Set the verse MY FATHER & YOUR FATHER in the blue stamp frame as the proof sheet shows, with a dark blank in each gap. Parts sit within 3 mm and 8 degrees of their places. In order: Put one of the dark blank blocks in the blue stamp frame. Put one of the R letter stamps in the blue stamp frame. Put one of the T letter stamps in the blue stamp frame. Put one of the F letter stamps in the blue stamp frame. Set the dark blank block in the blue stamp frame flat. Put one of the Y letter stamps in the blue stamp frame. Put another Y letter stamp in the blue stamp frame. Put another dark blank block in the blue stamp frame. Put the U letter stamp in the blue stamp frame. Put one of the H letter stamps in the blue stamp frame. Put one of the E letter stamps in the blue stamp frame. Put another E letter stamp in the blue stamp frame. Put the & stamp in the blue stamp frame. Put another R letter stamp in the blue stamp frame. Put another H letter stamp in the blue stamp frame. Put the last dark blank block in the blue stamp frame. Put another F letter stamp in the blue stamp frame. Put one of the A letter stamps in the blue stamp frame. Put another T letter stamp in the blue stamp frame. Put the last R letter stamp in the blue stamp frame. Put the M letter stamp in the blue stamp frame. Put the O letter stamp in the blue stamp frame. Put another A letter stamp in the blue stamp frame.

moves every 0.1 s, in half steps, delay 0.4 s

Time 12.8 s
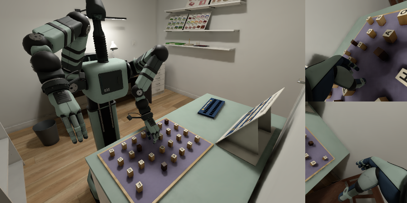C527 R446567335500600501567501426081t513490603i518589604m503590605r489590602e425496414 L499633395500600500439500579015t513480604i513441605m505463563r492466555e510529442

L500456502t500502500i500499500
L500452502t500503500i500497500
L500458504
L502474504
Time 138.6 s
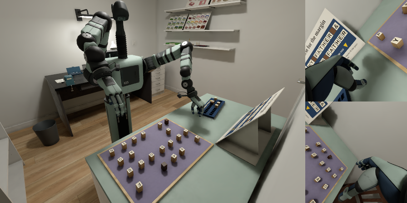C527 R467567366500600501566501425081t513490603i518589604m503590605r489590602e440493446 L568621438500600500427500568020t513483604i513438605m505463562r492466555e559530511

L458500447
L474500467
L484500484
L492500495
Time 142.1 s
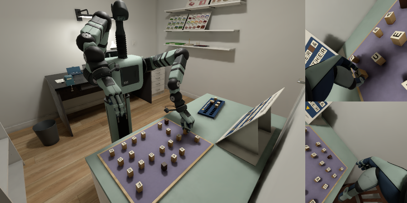C527 R467567366500600501566501425081t513490603i518589604m503590605r489590602e440493446 L548632413500600500430500571007t513476604i514449605m505463559r492466553e546537480

L573486581500496500500i502515495m500500498r500499498e543492585
L575496585e540502591
L575498585500496500500e536506595
L575498583i503516494m500499498r500499499e530512592
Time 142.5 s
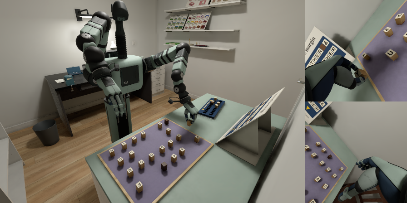C527 R467567366500600501566501425081t513490603i518589604m503590605r489590602e440493446 L556620421500600500429500571007t513476604i513449605m505463556r492466550e550531490

L575498583500496500500
L573500583
L573500583500496500500
L573500583
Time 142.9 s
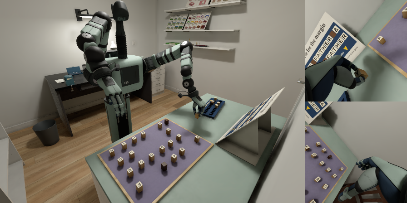C527 R467567366500600501566501425081t513490603i518589604m503590605r489590602e440493446 L570619437500600500428500569007t513475604i513448605m505463554r492465548e558530510

L575498583502496500500
L573498581e498530572
L573498581500496500500
L571500581
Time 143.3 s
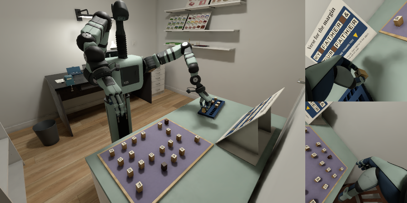C527 R467567367500600501566501425081t513490603i518589604m503590605r489590602e440493446 L589619456500600500426500567007t513475604i514448605m505462552r492464548e562533529

L573498581500496500500
L573498583
L573498581500496498500
L573498581500496498500
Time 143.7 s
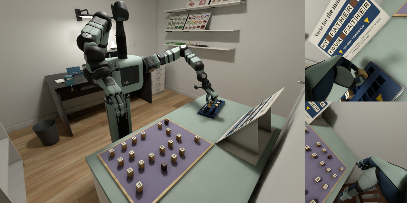C527 R467567367500600501566501425081t513490603i518589604m503590605r489590602e440493446 L605619473500600500424500565007t513475604i514448605m505462552r492464548e561539546

L573498581500496500500
L572498579500496500500
L568502576
L557506565500498498500
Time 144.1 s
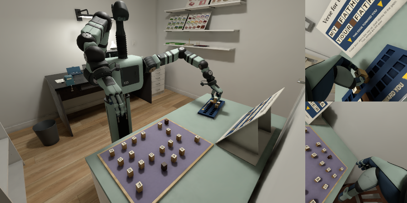C527 R467567367500600501566501425081t513490603i518589604m503590605r489590602e440493446 L621620491500600500423500564007t513475604i514448605m505462552r492464548e560544555

L541512547500498498500
L521526527
L507536511500498500500
L500532504
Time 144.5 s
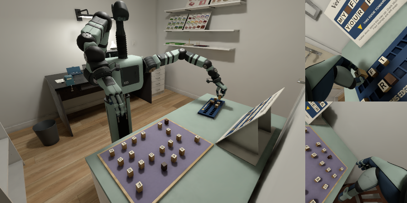C527 R467567367500600501566501425081t513490603i518589604m503590605r489590602e440493446 L635620505500600500422500562007t513475604i514448605m505462552r492464548e560546556

L498520500
hold
L496500500
hold
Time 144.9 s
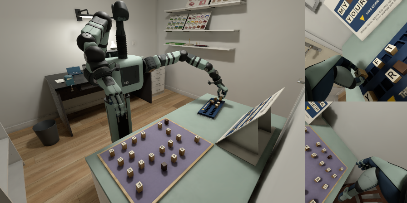C527 R467567367500600501566501425081t513490603i518589604m503590605r489590602e440493446 L641626512500600500421500561007t513475604i514448605m505462552r492464548e562549553

hold
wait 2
L494496499
hold
hold
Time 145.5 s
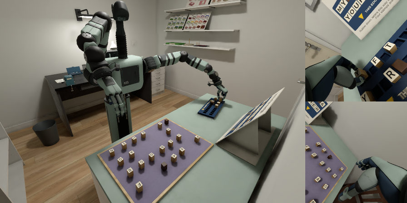C527 R467567367500600501566501425081t513490603i518589604m503590605r489590602e440493446 L641629512500600500421500561007t513475604i514448605m505462552r492464548e562551552

hold
hold
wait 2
L496500500
L496502500
